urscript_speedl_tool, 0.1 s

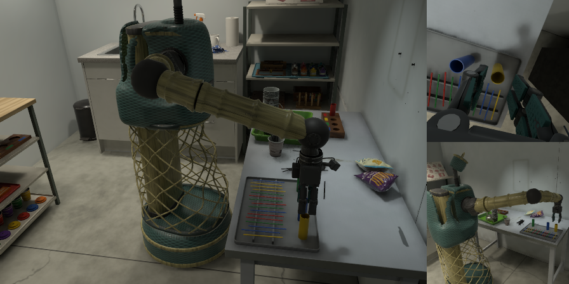R 257 642 853, 1 100 -1, -18 -1 -98, 46. Base. Camera 778, -2 45 89, 100 4 0

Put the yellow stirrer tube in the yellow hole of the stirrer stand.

speedl(in_tool([-0.003, -0.001, 0.069, 0.00, 0.00, 0.00]), a=5)
rq_move(150)
set_base([0.000, 0.000, 0.00])
